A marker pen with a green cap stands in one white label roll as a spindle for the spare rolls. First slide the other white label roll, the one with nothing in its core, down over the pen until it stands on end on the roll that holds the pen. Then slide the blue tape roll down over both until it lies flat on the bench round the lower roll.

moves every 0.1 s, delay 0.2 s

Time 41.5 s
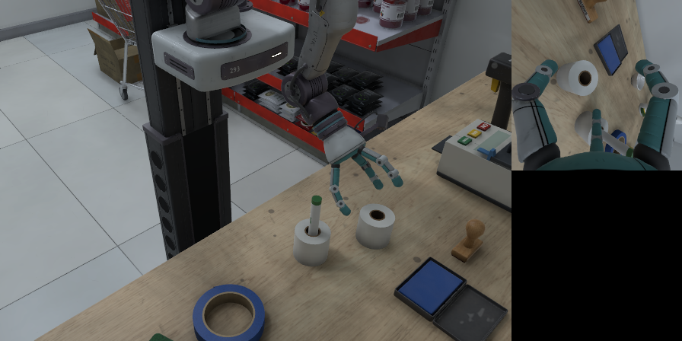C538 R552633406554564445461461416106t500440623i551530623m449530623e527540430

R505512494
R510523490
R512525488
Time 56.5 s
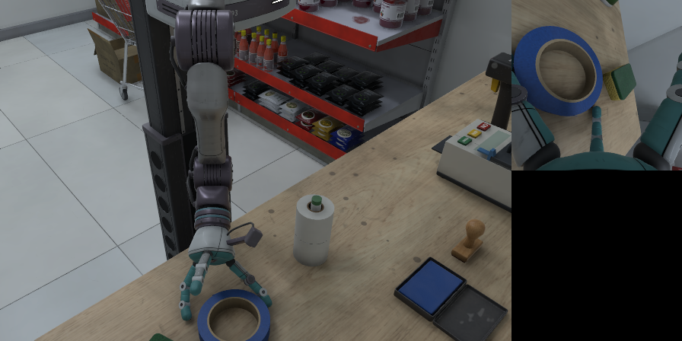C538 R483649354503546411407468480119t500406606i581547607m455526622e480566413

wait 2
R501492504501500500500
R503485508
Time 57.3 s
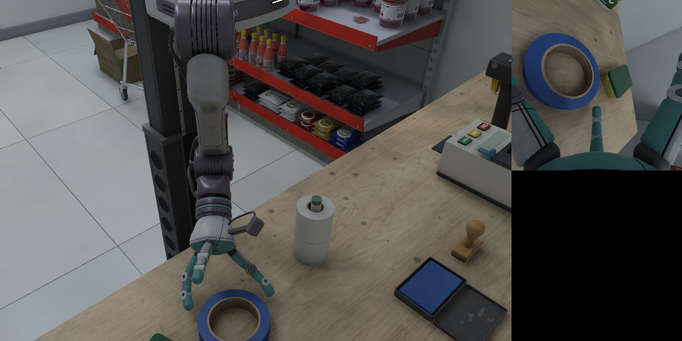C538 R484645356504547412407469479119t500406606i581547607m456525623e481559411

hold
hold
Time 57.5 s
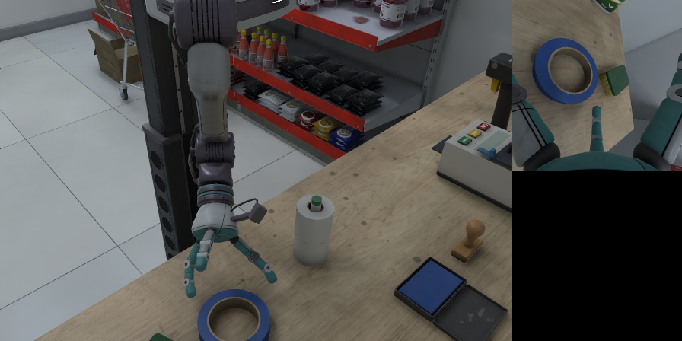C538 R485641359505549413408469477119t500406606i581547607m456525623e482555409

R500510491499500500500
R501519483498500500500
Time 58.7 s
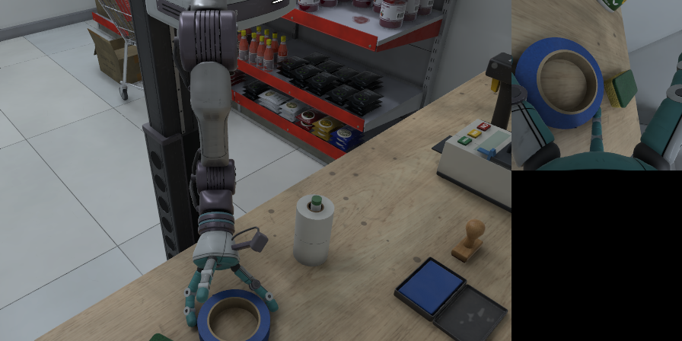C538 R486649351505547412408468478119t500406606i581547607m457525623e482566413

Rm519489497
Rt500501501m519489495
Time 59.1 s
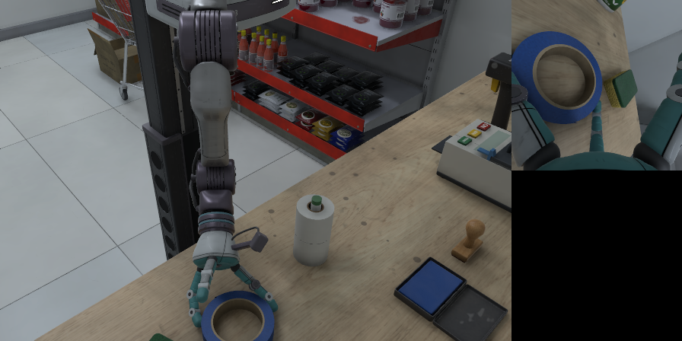C538 R486649351505547412408468478119t500406606i581547607m473516624e482566413

Rt500506506m518490492
Rt500508508
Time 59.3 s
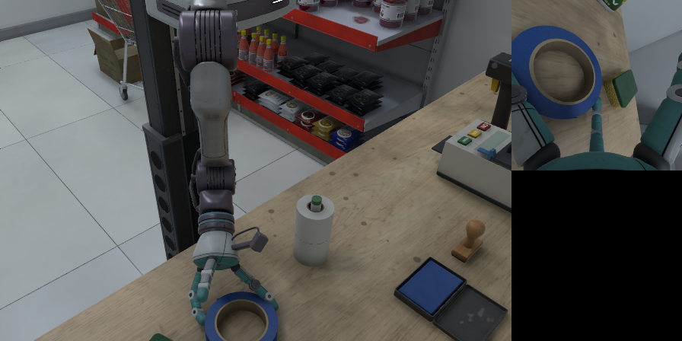C538 R486649351505547412408468478119t500405605i581547607m477513622e482566413

Rt500511509m517490491
Rt500515511
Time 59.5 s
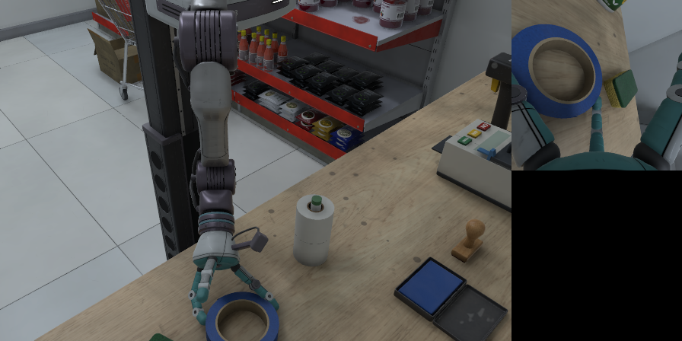C538 R486649351505547412408468478119t500404605i581547607m478512622e482566413

hold
R500497500
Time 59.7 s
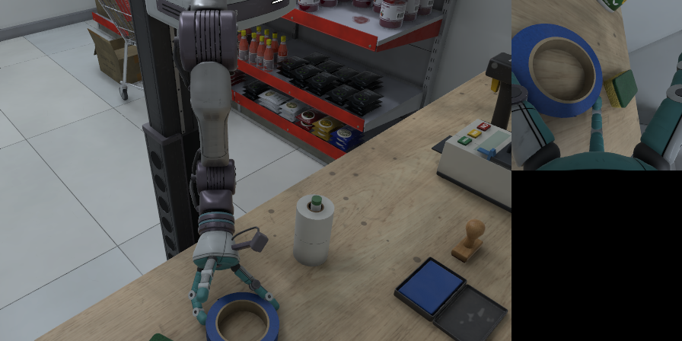C538 R486649351505547412408468478119t500404605i581547607m479512622e482566413

R501487502
R504475503500499500500
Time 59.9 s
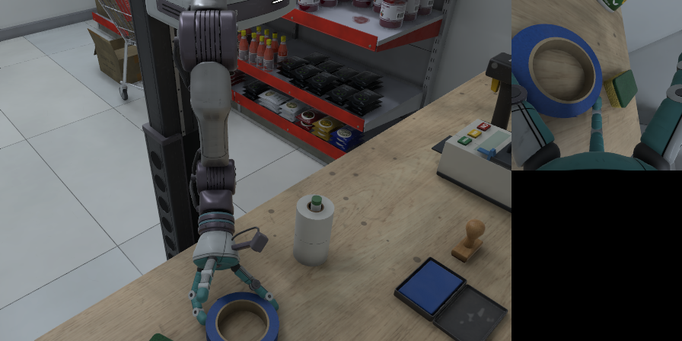C538 R486649351505547412408468478119t500405605i581547607m479512622e482566413

R509464507500498499500
R515457512500497499500
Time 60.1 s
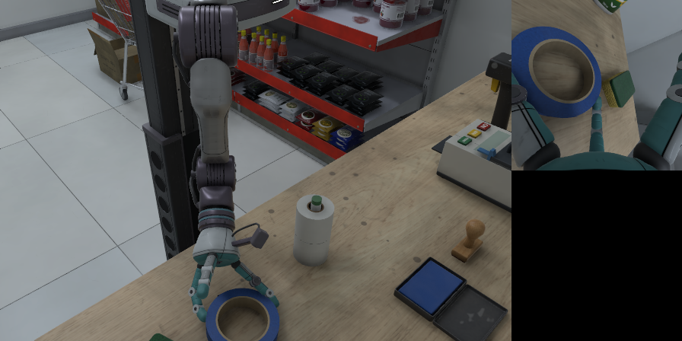C538 R486646352505547412408468478119t500405605i581547607m479512622e482564412

R521455518500495499500
R525458523500494499500
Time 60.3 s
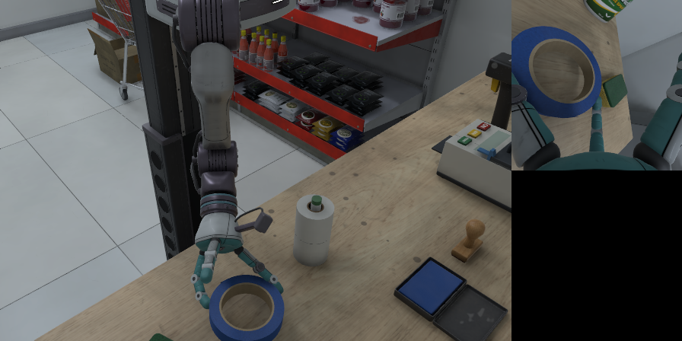C538 R488638353507547412408469476119t500405605i581547607m479512622e483556410

R528463527500493499500
R530467530500492499500
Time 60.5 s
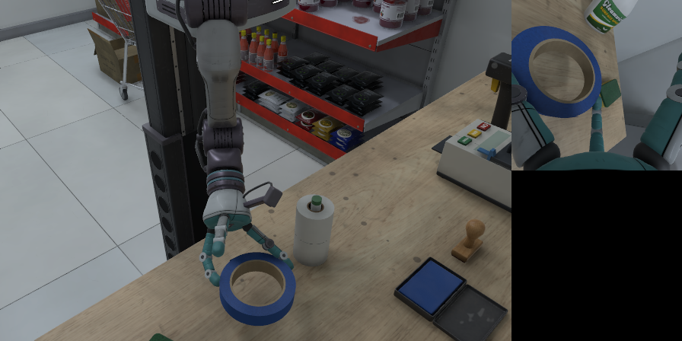C538 R493629357510547412409469473119t500405605i581547607m478512622e485547408

R530471534500491499500
R530476538500491499500
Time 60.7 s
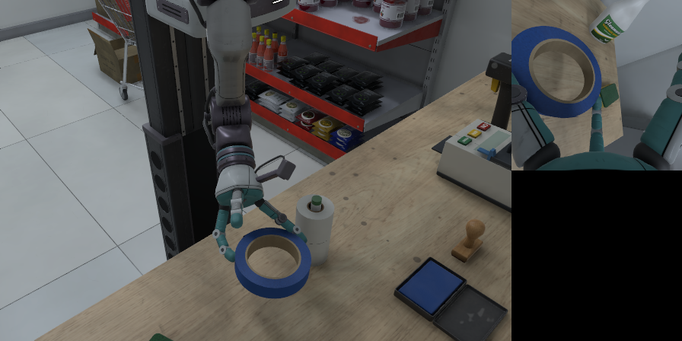C538 R498622363515547413410470468119t500405605i581547607m478512622e489539407

R529481541500490499500
R527487543500490499500
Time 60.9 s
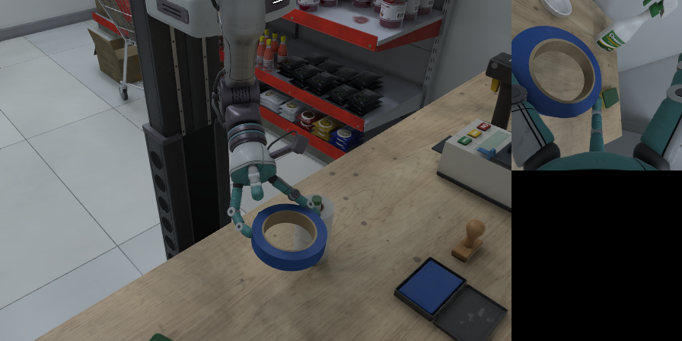C538 R504616370520547414412470463119t500405605i581547607m478512622e494534408

R522496539500491499500
R515504532500493499500
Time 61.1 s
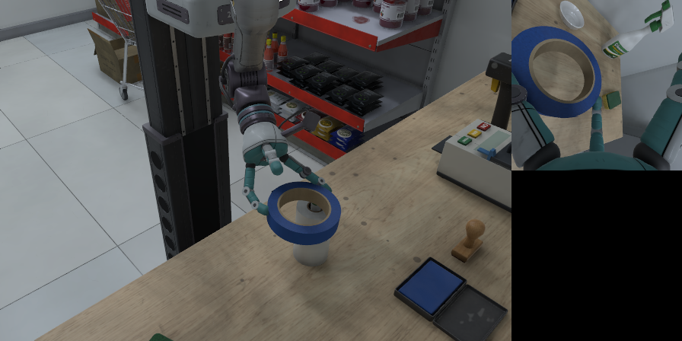C538 R510612378526547416415471457119t500405605i581547607m478512622e499531409

R508505519500496499500
R503502508
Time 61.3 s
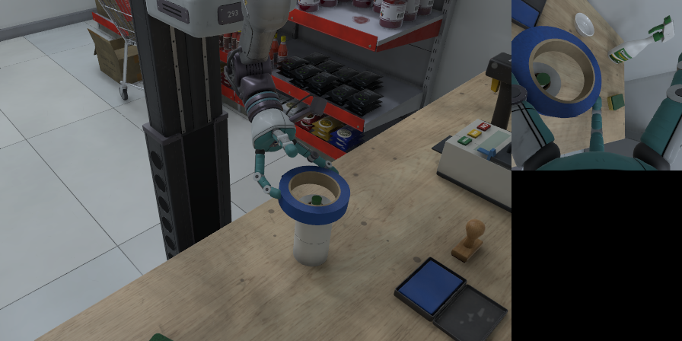C538 R514612386531547418417471452119t500405605i581547607m478512622e503532411

hold
hold
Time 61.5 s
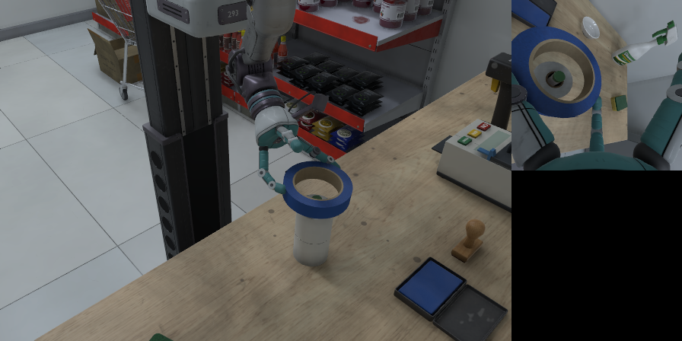C538 R516613389533547418418472450119t500405605i581547607m478512622e506534411

R499508501498500498500
R499516501497501497500
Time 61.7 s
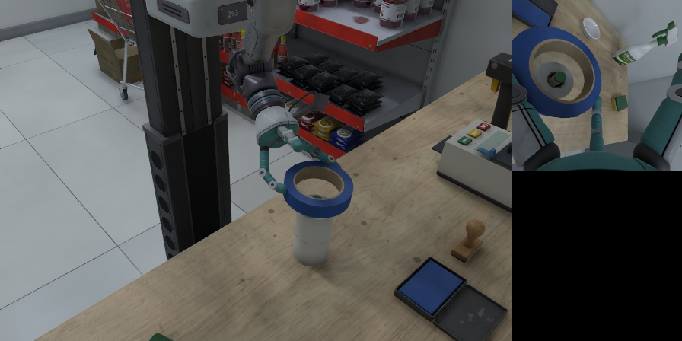C538 R516613389533547418418472450119t500405605i581547607m478512622e506535411

R499522501497501497500
R499524501498500498500
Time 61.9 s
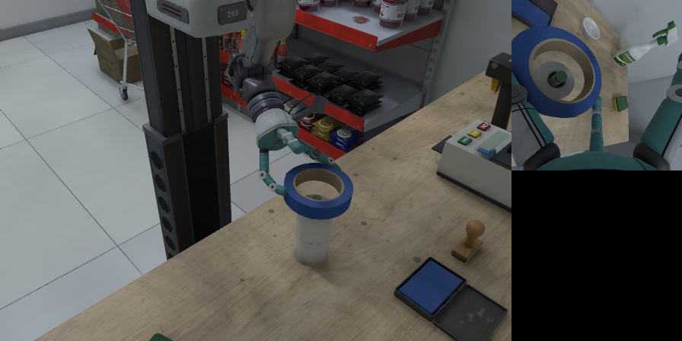C538 R516614389534546418418472450119t500405605i581547607m478512622e506536412

R499529501499500499500
R499533501
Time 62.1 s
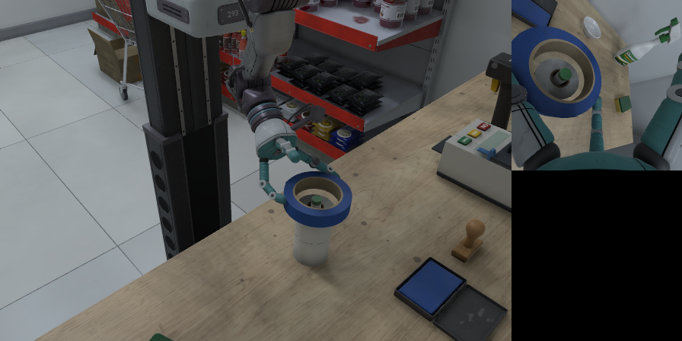C538 R516620389534543417417473452119t500405605i581547607m478512622e506542412

R500537501
R500539501
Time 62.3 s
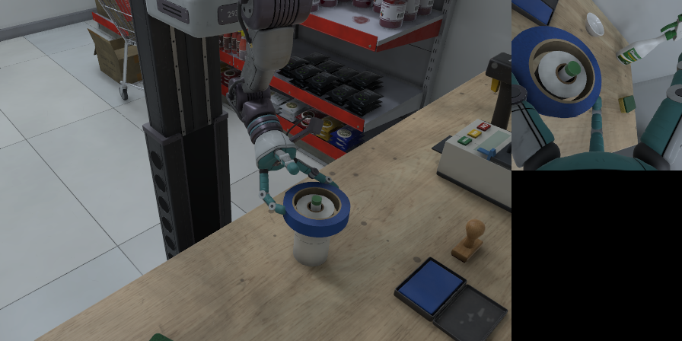C538 R516626389534542416417473452119t500405605i581547607m478512622e505549413

R500540501
R500538501
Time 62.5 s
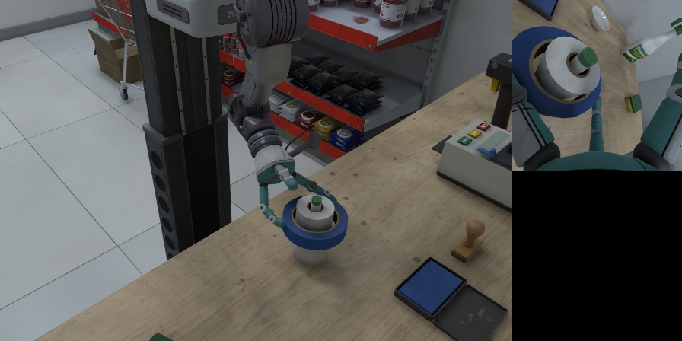C538 R516634389534542416417473452119t500405605i581547607m478512622e505556414

R500530501
R499520501
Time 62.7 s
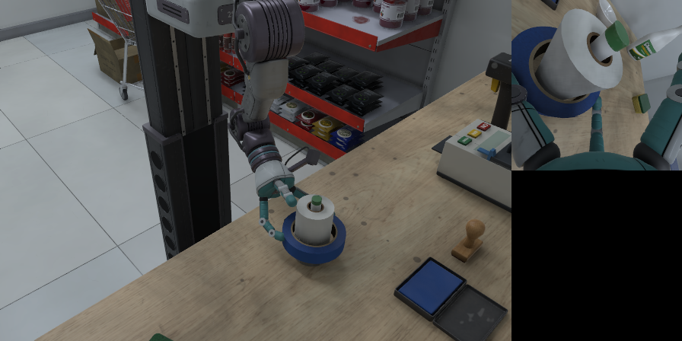C538 R516640389535542416417473452119t500405605i581547607m478512622e504563417

R499510501500500500500
hold
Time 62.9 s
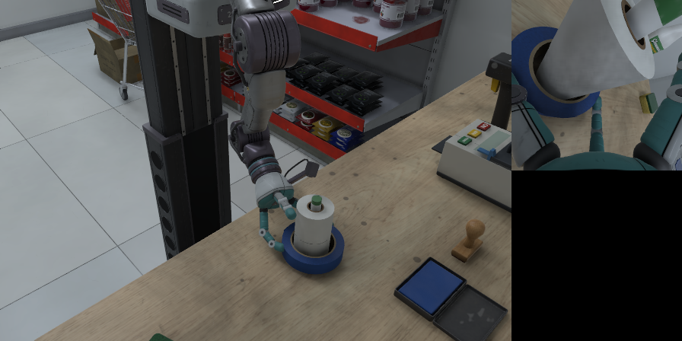C538 R516648389535542416417473452119t500405605i581547607m478512622e503569419

hold
hold
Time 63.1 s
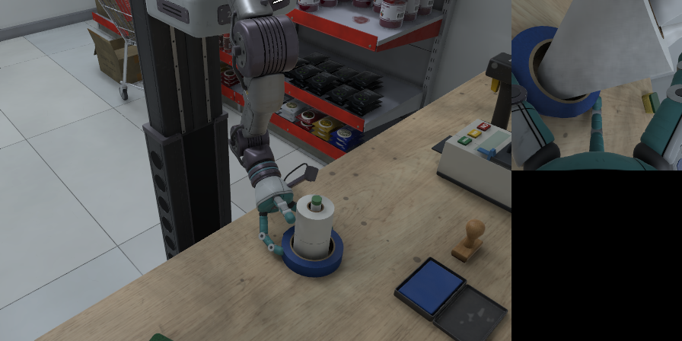C538 R516649389535542416417473452119t500405605i581547607m479512622e502571420

Rt500501500m500500499
Rm487508500
Rt500501501
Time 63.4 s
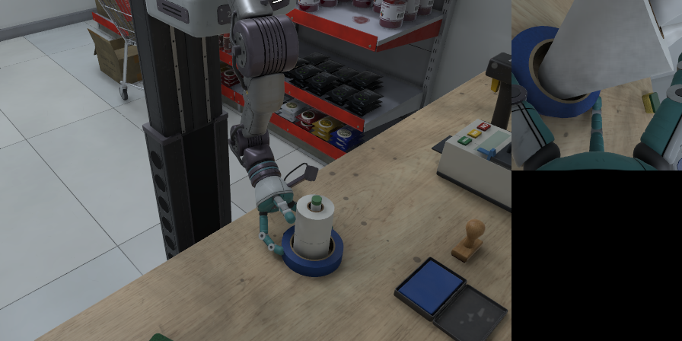C538 R516649390535542416417473452119t500405605i581547607m479512622e503571420

Rm487508499
Rm493504499
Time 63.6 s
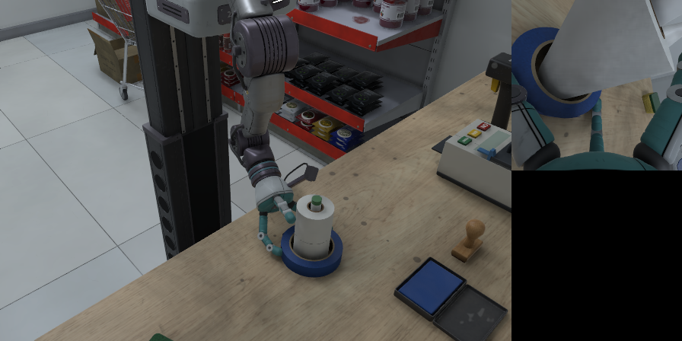C538 R516650390535542416417473452119t500407606i581547607m472516622e503571420

Rt500499500m499500500
Rm503498500
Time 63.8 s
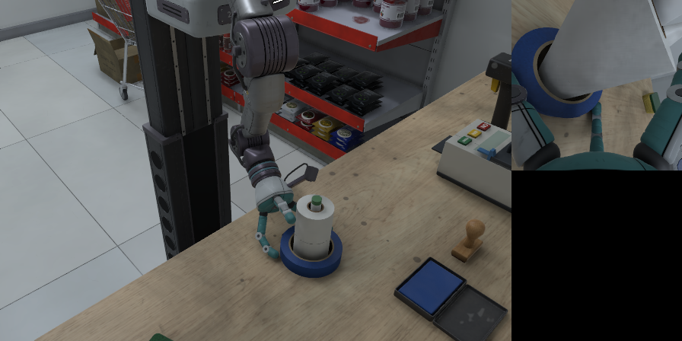C538 R516650390535542416417473452119t500406606i581547607m465520622e503571420

Rm504498501
hold
Rt500501500
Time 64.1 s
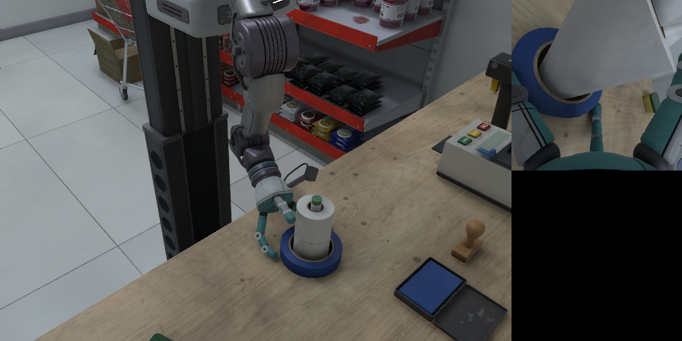C538 R516650390535542416417473452119t500405606i581547607m464521622e503571420

Rm501499500
hold
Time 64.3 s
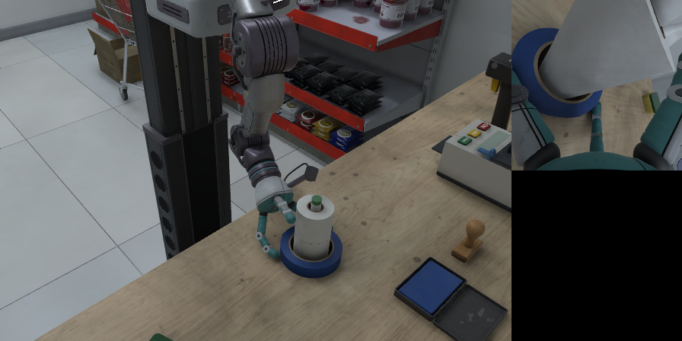C538 R516650390535542416417473452119t500405606i581547607m467519622e503571420

R499498501
R497487507502499502500
R495474514504498504500
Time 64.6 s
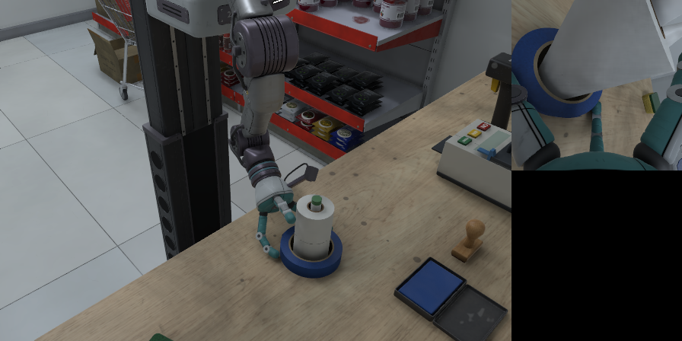C538 R516650390535542416417473452119t500406606i581547607m468519623e503571420

R492461521506497508500
R489453525508496511500m500500501
